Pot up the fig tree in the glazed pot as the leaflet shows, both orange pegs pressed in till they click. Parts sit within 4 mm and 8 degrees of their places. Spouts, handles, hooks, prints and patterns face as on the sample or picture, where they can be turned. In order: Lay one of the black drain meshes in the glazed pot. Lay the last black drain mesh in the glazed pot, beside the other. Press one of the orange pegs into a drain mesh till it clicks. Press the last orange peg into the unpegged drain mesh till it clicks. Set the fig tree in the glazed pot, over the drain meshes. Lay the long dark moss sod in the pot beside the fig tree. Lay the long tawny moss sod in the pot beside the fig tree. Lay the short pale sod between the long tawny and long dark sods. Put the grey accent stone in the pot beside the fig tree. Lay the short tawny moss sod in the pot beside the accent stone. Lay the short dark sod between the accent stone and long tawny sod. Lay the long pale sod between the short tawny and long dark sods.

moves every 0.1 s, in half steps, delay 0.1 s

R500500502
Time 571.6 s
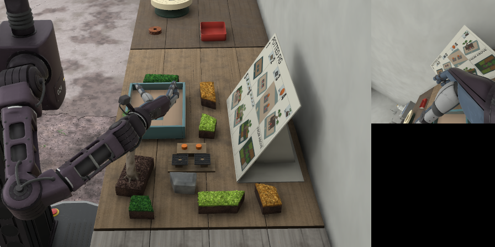C536 R477669528487488598599507514081t513490603i518589604m503590605r489590602l476588586e406689445

Rm500499500
Ri498500500m500484499r500491501l500498501
Ri496500500m500463488r500464495l502480506
Ri496500500m501453468r502446473l505455497
Ri497500500m502464463r502456456l506448473
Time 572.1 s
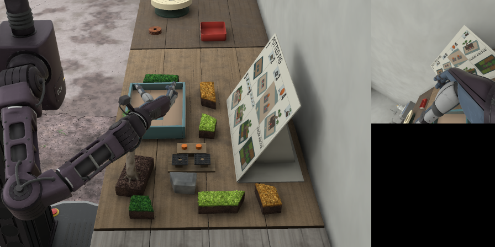C536 R477669528487488598599507514073t513490603i515589604m503562599r489566601l477576590e406690445

Rm501484473l503467461
Rm501496488l502489470
Rm500499494l500500486
Rt500501500i500499500m500500496r500501495l501501495
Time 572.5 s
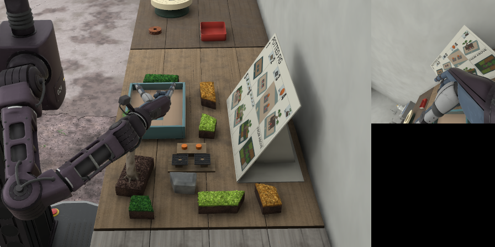C536 R477669528487488598599507514061t513489603i513589604m505537566r491533560l482532554e406690445

R504502504496498500500t500508501i499491500m500500497r500501496
R514506503492494498500t500512496i500487494
R530516501482486497500t500515490i500486489
R548528500474478493500t500512494i500495499l500500499
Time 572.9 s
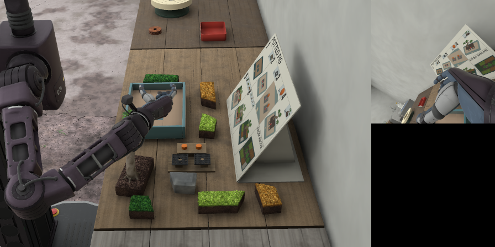C536 R478670528484492598598507517044t513500603i513576602m505537562r491534556l482533550e407689446

R566538501464470489500t500510500i500491498m500500498r500500498l500500498
R578546503457464486500t500500498i500499496m501500500r501500500l500499500
R578548503455460482500t500500498i500500499m500500501r501500500
R570546501455460480500t500506496i500497501m500500499r500500499l500500499
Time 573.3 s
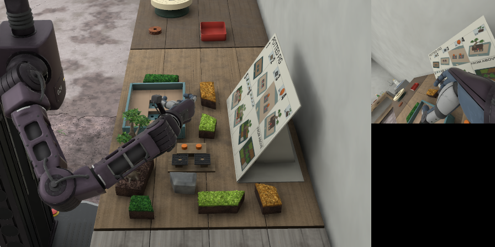C536 R491679528463518591593506536031t513509598i513569596m505537562r492534555l482533550e424692453

R558542500457458476500t500499498i500501499m499500500r499500500l500501500e596454552
R546540500459456472500t500504500i501493496m500500499r499500499l500501499e584434543
R540538498463456469500t501508500i502489495m500500497r500500498l500500498e574426541
R536536501465456467500t500497500i500503500m500500501r500500501l500500501e564414540
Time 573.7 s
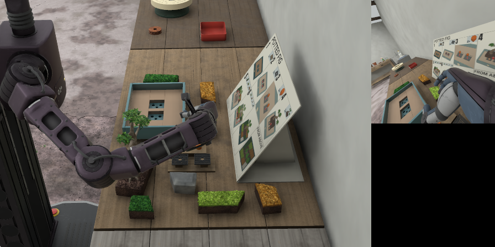C536 R502689527445549567579505561028t513511595i513566595m505537561r491534554l482533549e444685465

R534536499469456463500t500502498i500500499m500499500r500501500l501500500e558402540
R532536497470456461500t499492497i499510499m500500502r500500502l500500501e550402546
R530536495474458459500i499505499m500500501l500500501e544420552
R528538495476458457500e538440555
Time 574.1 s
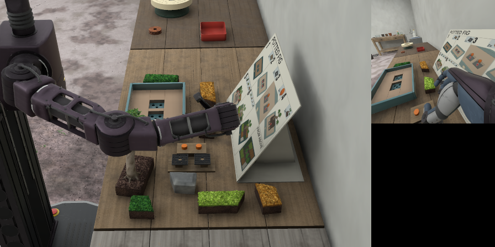C536 R509698525444574537557503582029t513511594i513568593m505536561r492534555l482533549e456667474

R518546495478458455500e523470537
R506554498480458455500e509492514
R490564498484458453500
R478572499488460450500
